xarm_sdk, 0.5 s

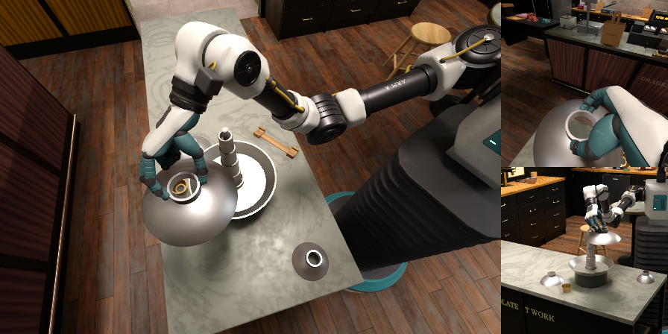R 663 -308 1162, 12 50 -86, 97 -23 0, 53, tips 15 13 125, 24 80 125, 7 81 125, -10 43 56, -22 42 51. Base. Camera 661 -91 1537, -27 -41 -87, -82 57 -1
arm.set_servo_cartesian([663.1, -308.2, 1161.6, 179.8, -31.1, 76.8])
arm.set_gripper_position(465)
arm.move_thumb(14.7, 12.9, 124.5)
arm.move_index(23.6, 80.1, 125.3)
arm.move_middle(6.6, 80.7, 125.3)
arm.move_ring(-10.0, 43.2, 56.2)
arm.move_little(-21.8, 41.5, 50.6)
base.move(0.0, 0.0, 0.0)

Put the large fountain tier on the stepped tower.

arm.set_servo_cartesian([578.0, -367.4, 1230.6, 179.7, -31.1, 83.3])
arm.set_gripper_position(333)
arm.move_thumb(15.3, 24.3, 123.4)
arm.move_index(23.5, 74.1, 125.3)
arm.move_middle(6.6, 74.6, 124.2)
arm.move_ring(-10.1, 43.5, 56.1)
arm.move_little(-21.1, 40.7, 51.1)
base.move(0.1, 0.0, 0.0)
